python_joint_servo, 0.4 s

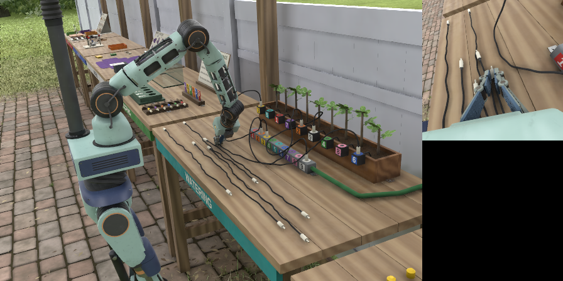R joints 10 56 15 105 63 38 35, 505 215 886, 3 71 -70, 100 -6 -1, 10. Torso joints 441. Base. Camera -160 -1485 1595, 32 87 -36, 92 -38 -9
arm.servo_j([0.183, 0.973, 0.267, 1.836, 1.096, 0.655, 0.610])
arm.gripper.move(0.010)
torso.move(0.441)
base.move(0.000, 0.000, 0.000)

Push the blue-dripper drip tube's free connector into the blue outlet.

arm.servo_j([0.120, 0.852, 0.224, 1.862, 0.998, 0.621, 0.610])
arm.gripper.move(0.000)
